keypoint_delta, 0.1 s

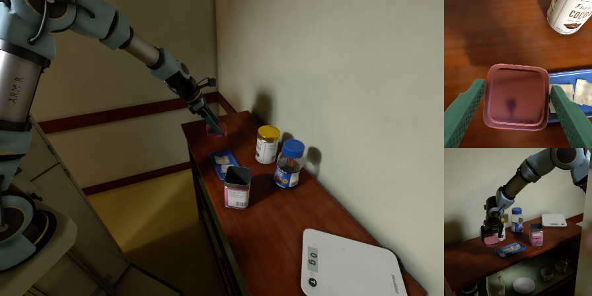R -29 447 702, 51 86 9, 15 1 -99, 77. Camera 565, -1 63 78, 100 2 0

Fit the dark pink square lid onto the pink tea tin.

R505478461511501481492500498
